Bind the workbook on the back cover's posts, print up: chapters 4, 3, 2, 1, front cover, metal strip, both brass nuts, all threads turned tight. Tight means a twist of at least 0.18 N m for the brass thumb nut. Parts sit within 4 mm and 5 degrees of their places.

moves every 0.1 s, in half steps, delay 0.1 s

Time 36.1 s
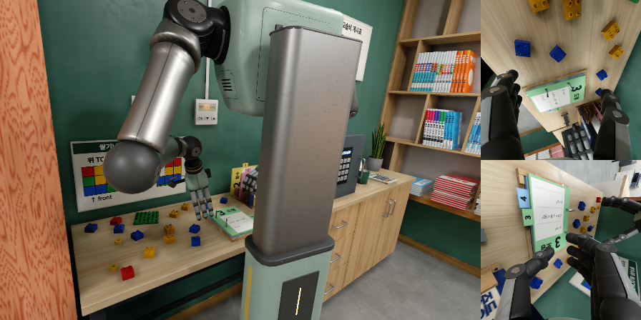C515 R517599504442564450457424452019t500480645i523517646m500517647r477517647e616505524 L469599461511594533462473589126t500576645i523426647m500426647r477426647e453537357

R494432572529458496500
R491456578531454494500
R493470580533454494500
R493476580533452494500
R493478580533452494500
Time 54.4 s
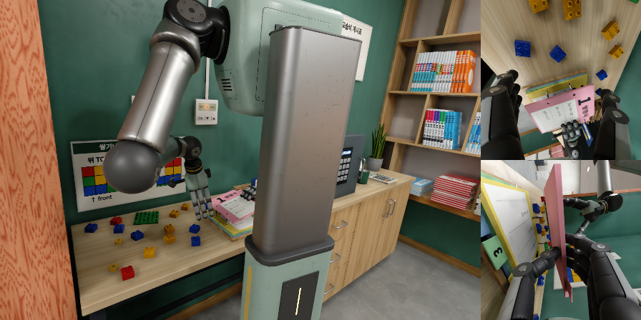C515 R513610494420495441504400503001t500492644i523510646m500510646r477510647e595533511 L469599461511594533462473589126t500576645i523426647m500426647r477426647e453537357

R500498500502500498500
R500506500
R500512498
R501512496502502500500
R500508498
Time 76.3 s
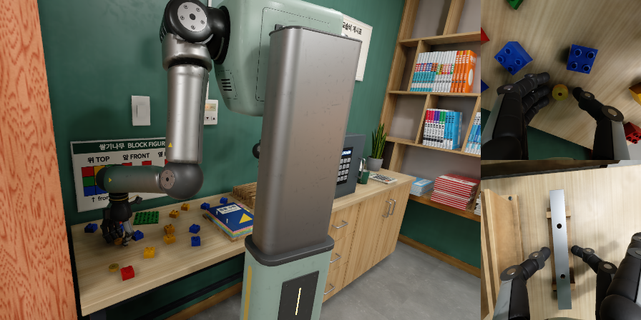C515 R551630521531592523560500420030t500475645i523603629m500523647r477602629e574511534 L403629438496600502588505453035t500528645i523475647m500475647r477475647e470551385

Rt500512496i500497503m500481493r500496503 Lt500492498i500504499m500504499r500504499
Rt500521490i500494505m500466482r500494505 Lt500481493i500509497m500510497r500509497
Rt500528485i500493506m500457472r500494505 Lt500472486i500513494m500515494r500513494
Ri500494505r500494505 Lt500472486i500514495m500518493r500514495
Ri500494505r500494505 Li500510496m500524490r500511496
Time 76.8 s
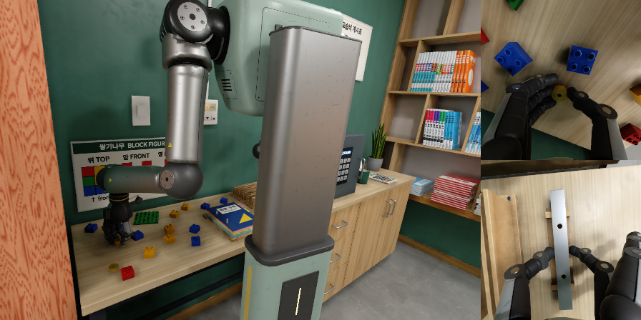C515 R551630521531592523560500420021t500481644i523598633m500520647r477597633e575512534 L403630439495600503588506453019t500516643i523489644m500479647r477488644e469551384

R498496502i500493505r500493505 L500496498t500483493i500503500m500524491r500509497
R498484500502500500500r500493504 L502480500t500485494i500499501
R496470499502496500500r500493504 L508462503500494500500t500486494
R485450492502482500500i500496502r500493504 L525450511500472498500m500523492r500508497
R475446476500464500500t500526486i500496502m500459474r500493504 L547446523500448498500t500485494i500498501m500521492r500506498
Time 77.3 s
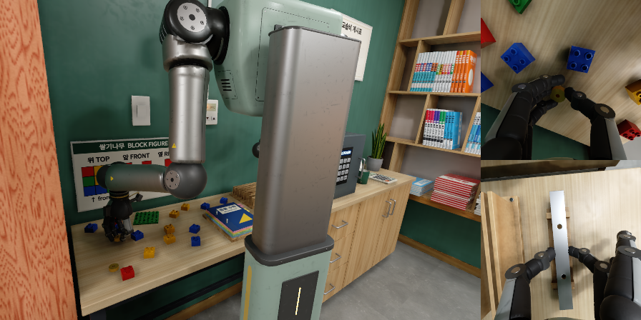C515 R551627521531592524561500421015t500484643i523590639m500517645r477587640e575510534 L403626439495600503589506454017t500514643i523496642m500479647r477489644e473551387

R464450469500444500500i500496502r500494503e460480511 L574458536498420500500t500485493
R454454464500430498500i500495503e451484507 L593472545496396499500t500486494
R449466459500424498500i500495503r500497501e449490501 L601482546498386500500t500487495m500520493
R447480459500424500500e456492500 L600484548500386500500t500488495i500498501r500505498
R449492461500424500500e472496500 L600486548498388502500m500519493
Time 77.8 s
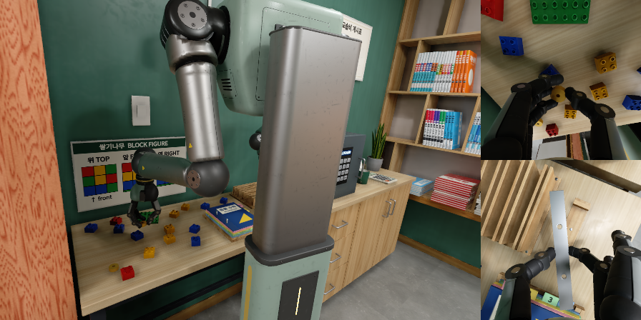C515 R540614513514592536593500464015t500484643i523583643m500517645r477580644e565506537 L423616449496600498595505531018t500515643i523495643m500480647r477489644e484548384

R449498463500424500500e504504499 L598486550498390502500t500489495m500518493r500504498
R448500465500424500500e505490505 L585486542497404504500t500489496r500503499
R449502463498426500500e488474511 L570488534497424504500t500490496i500499500
R434502453498432500500e475484505 L551492523498444502500
R417502442500442502500e473510490 L534496515500462500500i500499500m500517494
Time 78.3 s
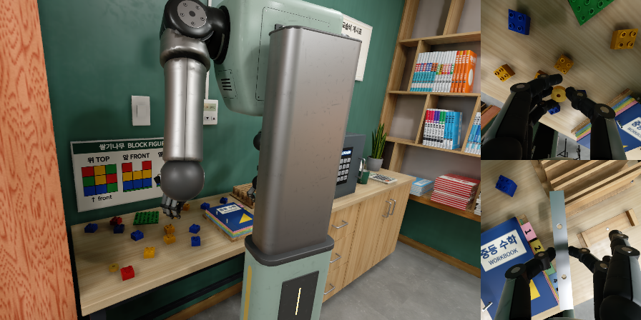C515 R525614503487592537594500534015t500484643i523581644m500517645r477578645e561504537 L447612461497600492532508594018t500516644i523493643m500480647r477490644e470548377

R404502434500462502500e486554470 L517496508500480500500
R403502430500484500500e478580453
R416502438500496500500e465574445 L502498498
R432502452e460550452
R449502463e467536463 L500500498
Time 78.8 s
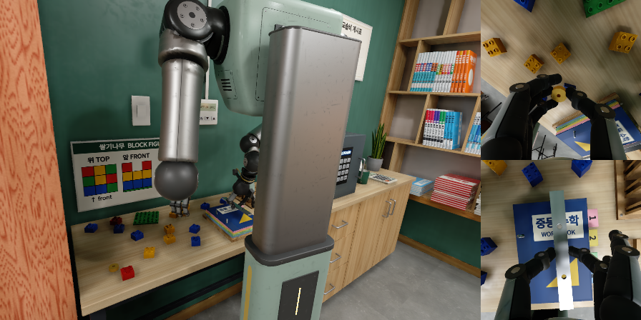C515 R501615487477592531580500560015t500484643i523581644m500517645r477578645e554518528 L452612463499600491515509599018t500516644i523492643m500480647r477490644e468549379

R465500475
R484500488
hold
R502498498
hold
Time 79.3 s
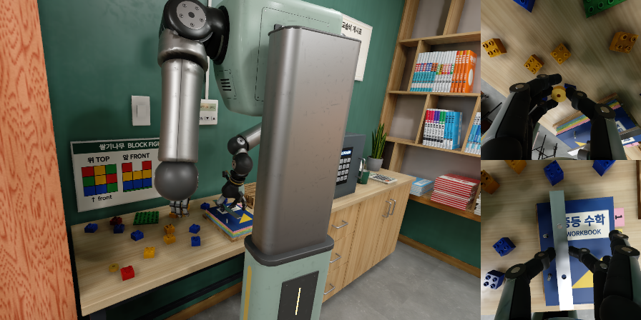C515 R492615481477592531580500560015t500484643i523581644m500517645r477578645e549523521 L451612463499600491515509599018t500516644i523492643m500480647r477490644e468549379

R501498496
R494500487502500498500
R487502476505500497500
R486506468507500495500
R484508468507500495500
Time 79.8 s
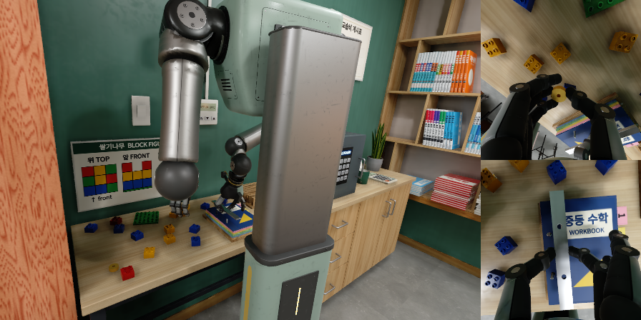C515 R491616479478592533580498560015t500484643i523581644m500517645r477578645e547527517 L452612463499600491515509599018t500516644i523492643m500480647r477490644e468549379

R489508478
R495508489
R501508496
R504508501
R504508501
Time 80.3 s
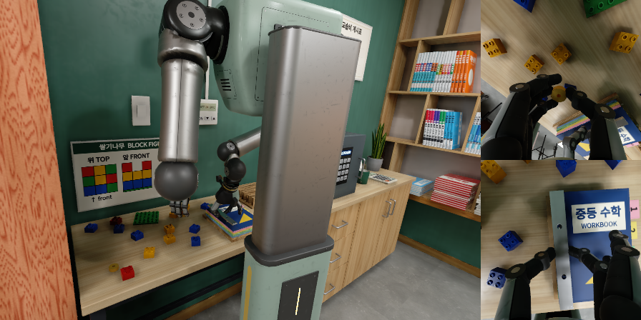C515 R488618474480591535580494560015t500484643i523581644m500517645r477578645e543531510 L451612463499600492515509599018t500516644i523492643m500480647r477490644e468549379

R502510498
R500508498
R500504498 Lt500490496m500518493
R502504498
hold
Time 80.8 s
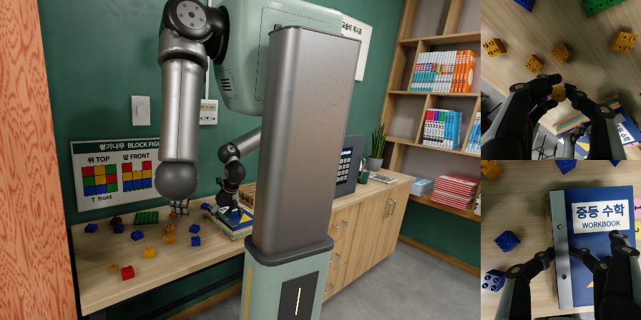C515 R488620474480591536580494560015t500484643i523581644m500517645r477580644e542530510 L452612463499600492515509599018t500516644i523492643m500480647r477490644e468549379

hold
R502496498
R502490498
R502484498
R502478498
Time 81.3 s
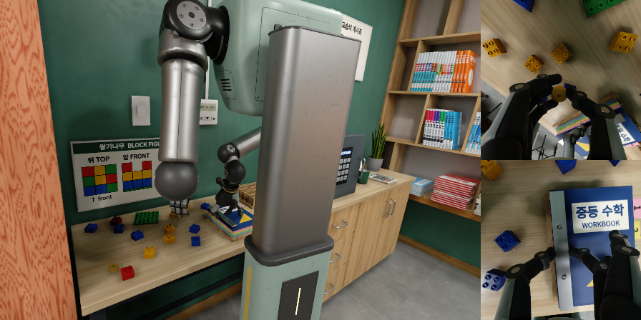C515 R488620474481591535580494560015t500484643i523581644m500517645r477579644e542531510 L451612463499600491515509599018t500516644i523492643m500480647r477490644e468549379

R502480498
R504484503
R514490516497500504500
R522494529495500507500
R521496527495500507500
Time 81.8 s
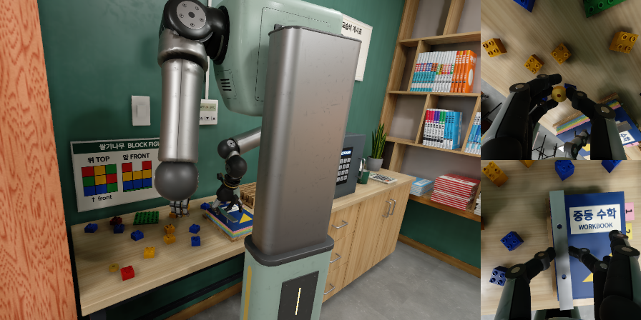C515 R489615476479591535580496560015t500484643i523581644m500517645r477579644e545530512 L451612463499600492515508599018t500516644i523492643m500480647r477490644e468549379

R512496516
R507496505498500502500
hold
hold
hold
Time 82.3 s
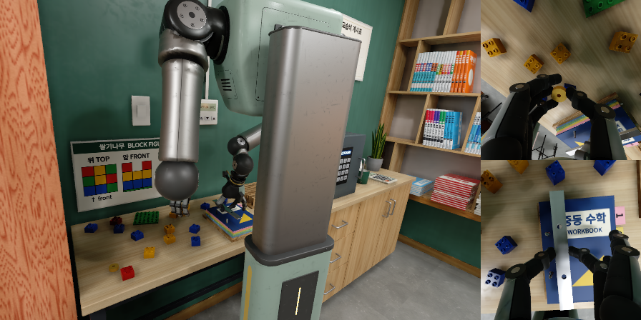C515 R492615480476592532580500560015t500484643i523581644m500517645r477579644e548524520 L452612463499600492515509599018t500516644i523492643m500480647r477490644e468549379

hold
hold
hold
R502500498
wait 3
R493500489502500498500
R487502480505502497500
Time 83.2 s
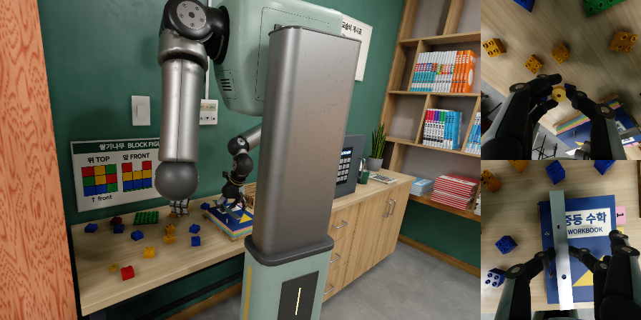C515 R492615480476592532580500560015t500484643i523581644m500517645r477579644e548524520 L452612463499600492515509599018t500516644i523492643m500480647r477490644e468549379

R485506474505502495500e489542450
R485510474505500495500e486536452
R490510483505500497500e486520468
R497508494502500498500
R500506498
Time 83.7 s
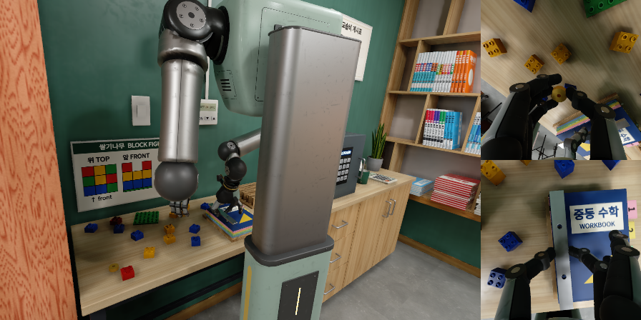C515 R488617474480591536581495559015t500484643i523581644m500517645r477579644e545532510 L451612463499600492515509599018t500516644i523492643m500480647r477490644e468549379

R500506500
R502508500
R502510498
R502510498
Lt500491497m500519492r500503498
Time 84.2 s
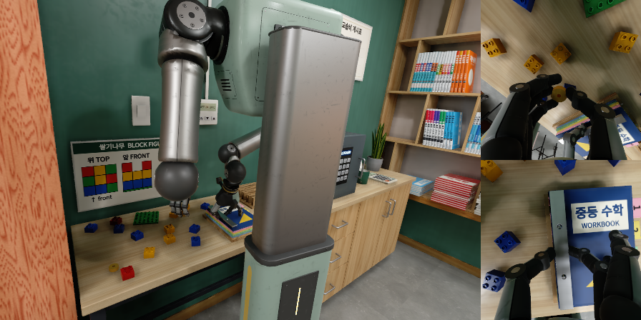C515 R488620474480591536580494559015t500484643i523581644m500517645r477580644e543531510 L452612463499600492515509599018t500516644i523492643m500480647r477490644e468549379

hold
Rm500459475r500498501
hold
Lt500489495m500517493r500501500
R502498498500500500500
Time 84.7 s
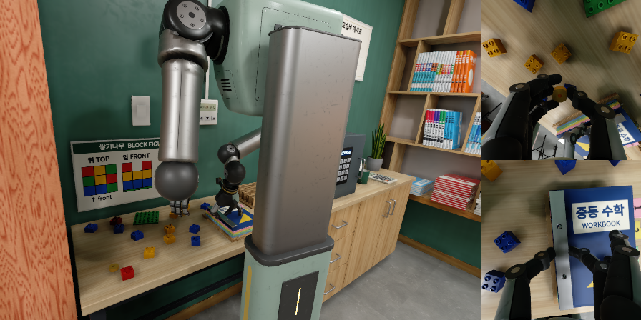C515 R488620474481591536580494559015t500484643i523581644m500517645r477580644e543531510 L452612463499600492515509599018t500517645i523492643m500482646r477491643e468549379

hold
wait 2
Rt500523488m500464480 Lt500487495i500501500r500502499
R502500500t500510496m500483494r500499500 Lt500486494m500518492r500503499
R502502500t500499500m500499500r500500501
Rm500501500r500500501
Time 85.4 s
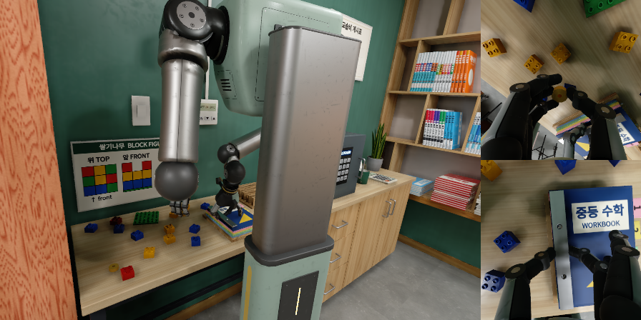C515 R488620474481591536580494559015t500484643i523581644m500517646r477580644e543532510 L452612463499600492515509599018t500517644i523493643m500482646r477491643e468549379

Rr500499500
Rt500500499m500501500r500501499
Rt500498500m500502500
R504502499t500498500m500503501r500499500
R504502499500500502500t500498500m500503501
